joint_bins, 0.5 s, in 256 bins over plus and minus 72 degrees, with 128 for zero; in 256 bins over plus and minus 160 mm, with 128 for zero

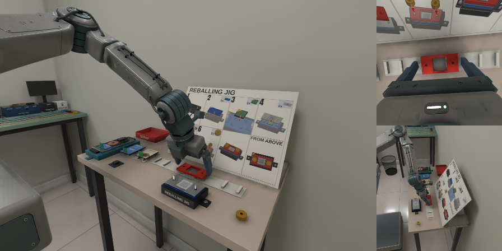R joints -29 69 -62 120 113 56 81, 547 -141 833, 40 -1 -92, -3 -100 0, 110. Torso joints 565. Base. Camera 104 -419 1118, 80 53 -28, 56 -83 0

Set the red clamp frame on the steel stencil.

128 130 128 128 130 129 128 255 128 128 128 128
